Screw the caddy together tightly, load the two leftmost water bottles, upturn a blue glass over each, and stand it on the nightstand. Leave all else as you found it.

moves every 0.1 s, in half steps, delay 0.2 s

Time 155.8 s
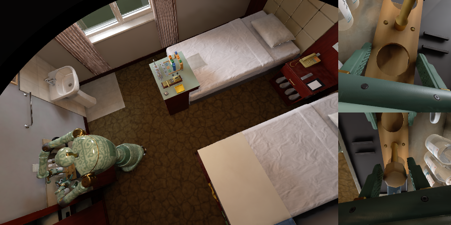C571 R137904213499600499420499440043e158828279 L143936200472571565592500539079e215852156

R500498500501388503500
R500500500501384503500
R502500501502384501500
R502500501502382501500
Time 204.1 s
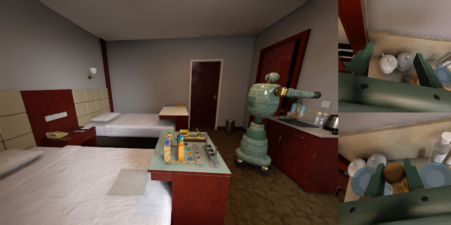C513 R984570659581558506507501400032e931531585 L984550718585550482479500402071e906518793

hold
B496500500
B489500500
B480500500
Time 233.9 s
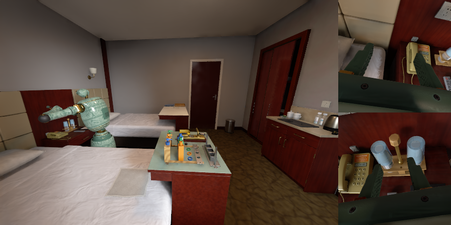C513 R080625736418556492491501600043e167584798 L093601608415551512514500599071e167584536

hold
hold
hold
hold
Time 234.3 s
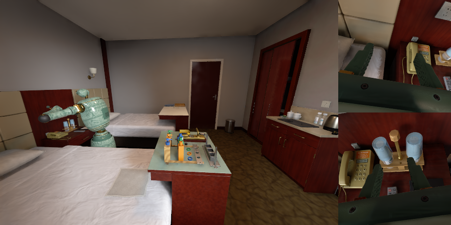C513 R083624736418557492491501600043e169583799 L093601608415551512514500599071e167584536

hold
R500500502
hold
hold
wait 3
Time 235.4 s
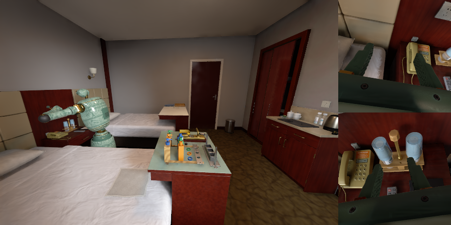C513 R083624736418557492491501600043e169583799 L093601608415551512514500599071e167584536

hold
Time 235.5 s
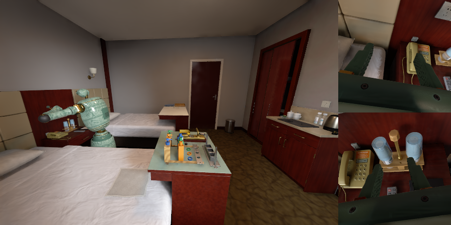C513 R083624736418557492490501600043e169583799 L093601608415551512514500599071e167584536

hold
hold
hold
hold
R500500500
done
